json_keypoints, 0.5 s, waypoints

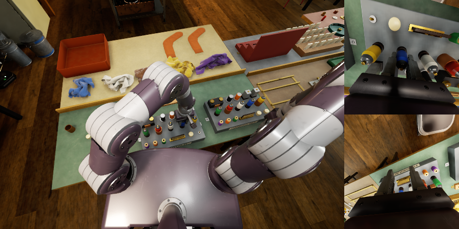R 269 -451 231, 1 -1 -100, -1 100 -1, 41. L 355 -63 110, 0 1 -100, -27 96 0, 29. Base. Head 0 62. Camera 5 -2 866, 47 0 -88, 0 -100 0
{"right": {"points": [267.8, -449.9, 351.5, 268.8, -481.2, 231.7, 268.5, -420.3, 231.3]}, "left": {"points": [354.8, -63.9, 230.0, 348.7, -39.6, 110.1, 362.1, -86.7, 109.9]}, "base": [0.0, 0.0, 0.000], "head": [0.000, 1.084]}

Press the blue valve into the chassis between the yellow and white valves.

{"right": {"points": [266.7, -449.4, 351.8, 267.6, -480.8, 232.0, 267.3, -419.9, 231.6]}, "left": {"points": [352.5, -62.9, 213.9, 350.2, -52.1, 94.0, 356.0, -72.4, 93.9]}, "base": [-0.1, -0.2, 0.000], "head": [-0.002, 1.084]}
